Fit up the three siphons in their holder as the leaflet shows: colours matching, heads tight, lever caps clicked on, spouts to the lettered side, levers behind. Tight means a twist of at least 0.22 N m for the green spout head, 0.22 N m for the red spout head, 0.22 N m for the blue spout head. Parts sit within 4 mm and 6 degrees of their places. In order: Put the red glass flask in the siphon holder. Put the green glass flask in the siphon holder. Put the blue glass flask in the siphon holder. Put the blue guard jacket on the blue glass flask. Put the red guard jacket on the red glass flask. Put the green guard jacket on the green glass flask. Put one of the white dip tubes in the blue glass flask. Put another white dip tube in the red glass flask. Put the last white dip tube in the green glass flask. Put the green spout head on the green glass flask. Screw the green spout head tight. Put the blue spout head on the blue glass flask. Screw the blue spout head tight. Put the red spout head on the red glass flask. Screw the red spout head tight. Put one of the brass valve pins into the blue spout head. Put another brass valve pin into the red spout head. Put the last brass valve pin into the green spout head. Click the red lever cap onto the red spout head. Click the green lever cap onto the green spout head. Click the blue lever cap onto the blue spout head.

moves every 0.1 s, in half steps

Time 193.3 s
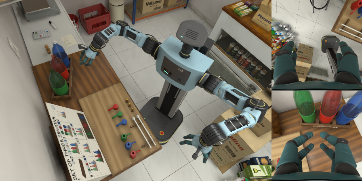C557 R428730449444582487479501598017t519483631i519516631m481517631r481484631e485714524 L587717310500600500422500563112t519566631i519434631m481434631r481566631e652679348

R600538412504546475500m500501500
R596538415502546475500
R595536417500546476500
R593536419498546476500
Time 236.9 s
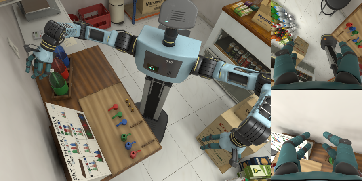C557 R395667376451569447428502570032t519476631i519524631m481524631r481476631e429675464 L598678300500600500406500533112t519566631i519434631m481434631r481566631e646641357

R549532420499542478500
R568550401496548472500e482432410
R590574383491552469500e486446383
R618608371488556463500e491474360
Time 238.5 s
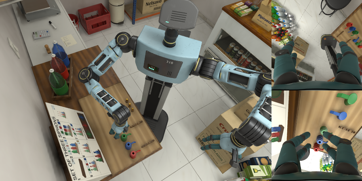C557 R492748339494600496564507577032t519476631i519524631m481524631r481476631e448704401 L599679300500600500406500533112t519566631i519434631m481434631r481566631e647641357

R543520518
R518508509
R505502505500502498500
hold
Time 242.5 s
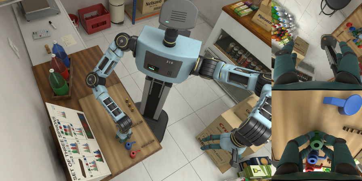C557 R499778342500600500572500569008t520488630i519512631m481513630r481487631e455715404 L598679300500600500406500533112t519566631i519434631m481434631r481566631e646641357

Rt498522488i500463475m500466478r500536476
Rt498525486i500460471m500463474r500539472
Rt498526485i500459469m500462472r500540470
hold
R497492505
R489476510500496500500
R471458523500490500500t498524486i500461472m500464475r500538473
R444444543500480500500t498519490i500468480m500471482r500531481
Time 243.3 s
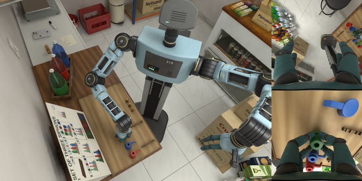C557 R498776343500600500571500571008t520488630i519512631m481513630r481487631e452714405 L599679300500600501406500533112t519566631i519434631m481434631r481566631e646641357

R420438561500470500500t498521489i500465477m500468480r500534478
R406432571500460500500t498524487i500462473m500464476r500537474
R400428574500454500500t498526485i500459469m500461472r500540470
R398426574502448500500
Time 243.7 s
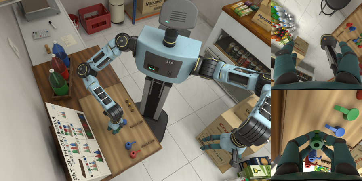C557 R484765353500600499556501583008t520488630i519512631m481513630r481487631e440706416 L598679300500600500406500533112t519566631i519434631m481434631r481566631e647641357

R398426574502440500500
R398426576502432500500
R398426576502426502500
R398426576502418502500
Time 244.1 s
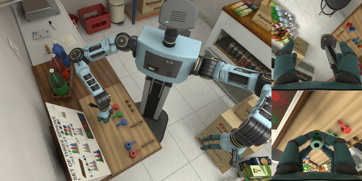C557 R468753365500600499523501597008t520488630i519512631m481513630r481487631e429694432 L598679300500600501406500533112t519566631i519434631m481434631r481566631e646641357

R400426576502410502500
R400426576502402500500
R400426576502398500500
R398426576502394500500
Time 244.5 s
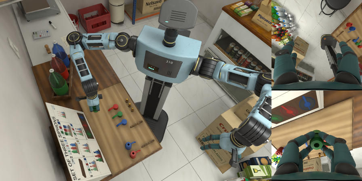C557 R452742377500600499472501596008t520488630i519512631m481513630r481487631e426680449 L598679300500600501406500533112t519566631i519434631m481434631r481566631e646641357

R398426576500390502500
R398428576500390500500
R398428576500392502500
R398430576502394500500
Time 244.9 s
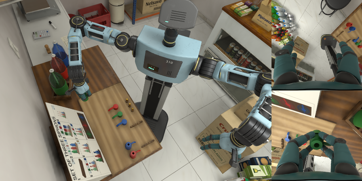C557 R435730389500600499422501562008t520488630i519512631m481513630r481487631e430667465 L598678300500600500406500533112t519566631i519434631m481434631r481566631e646641357

R398432576500396502500e536456565
R396434576500402500500e535466557
R397436578500408500500e531476548
R397438580502416502500e526484537
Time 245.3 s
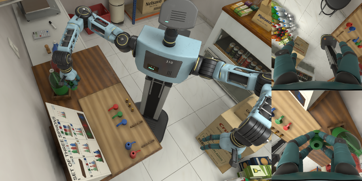C557 R418719401501600499401501511008t520488630i519512631m481512630r481487631e436660476 L598679300500600500406500533112t519566631i519434631m481434631r481566631e646641357

R397440578502424502500
R395442579500432502500
R395446579500440502500
R395452581500446502500
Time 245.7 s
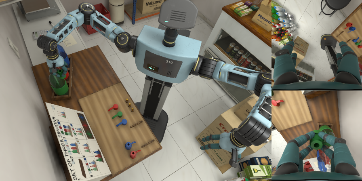C557 R401710414501600499404500472008t520488630i519512631m481512630r481487631e439658480 L598678300500600500406500533112t519566631i519434631m481434631r481566631e646641357

R399460578502454502500
R407470571502462502500
R424480558502470502500
R440488545502478502500
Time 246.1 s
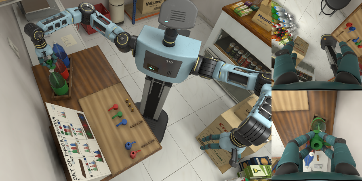C557 R387705424501600499412500452008t520488630i519512631m481512630r481487631e438658480 L598678300500600500406500533112t519566631i519434631m481434631r481566631e646641357

R460492530502486502500
hold
Rt498524486i500461472m500464475r500537473
Rt498518490i500468480m500471482r500531481
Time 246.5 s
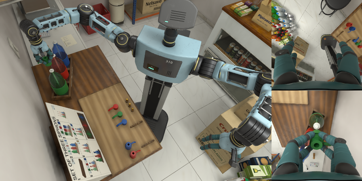C557 R380704429501600500416501445008t520488630i519512631m481512630r481487631e437659478 L598678300500600500406500533112t519566631i519434631m481434631r481566631e646641357

Rt498518491i500468481m500472483r500530482
hold
hold
hold
R504498501
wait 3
R509512493
